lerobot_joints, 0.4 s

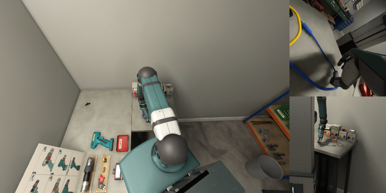R joints 13 76 86 60 160, 409 -85 10, -5 22 -97, -100 -5 4, 11, tips 17 28 106, 18 65 107, 6 43 74. Torso joints 886. Base. Camera 6 138 950, 53 -28 -80, -47 -88 0
{"j1.pos": 13.2, "j2.pos": 76.0, "j3.pos": 85.8, "j4.pos": 59.5, "j5.pos": 159.9, "grip.pos": 11, "thumb_x.pos": 17.4, "thumb_y.pos": 28.2, "thumb_z.pos": 106.3, "index_x.pos": 17.7, "index_y.pos": 65.1, "index_z.pos": 107.4, "middle_x.pos": 6.3, "middle_y.pos": 43.2, "middle_z.pos": 74.2, "t1.pos": 886.4, "forward.pos": 0.0, "left.pos": 0.0, "turn_left.pos": 0.0}

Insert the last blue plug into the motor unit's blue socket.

{"j1.pos": 18.7, "j2.pos": 71.5, "j3.pos": 87.7, "j4.pos": 62.7, "j5.pos": 157.7, "grip.pos": 11, "thumb_x.pos": 17.4, "thumb_y.pos": 28.7, "thumb_z.pos": 106.3, "index_x.pos": 17.7, "index_y.pos": 64.8, "index_z.pos": 107.4, "middle_x.pos": 6.0, "middle_y.pos": 43.8, "middle_z.pos": 73.8, "t1.pos": 886.3, "forward.pos": 0.1, "left.pos": 0.0, "turn_left.pos": 0.0}
